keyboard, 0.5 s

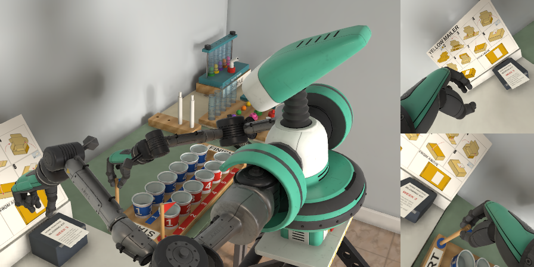R -233 813 1149, -18 98 8, -84 -19 50, 4, tips 16 36 125, 24 54 126, 6 55 126, -10 41 61, -22 40 55. L -355 687 861, -5 100 2, 87 5 -49, 28, tips 15 -25 124, 24 -68 125, 6 -69 125, -10 -40 66, -21 -39 59. Base. Camera 998, 1 49 87, 100 -2 0

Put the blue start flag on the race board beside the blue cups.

R> a5 f25 s1 l2 x4 thumb -1 0 0 L> x1
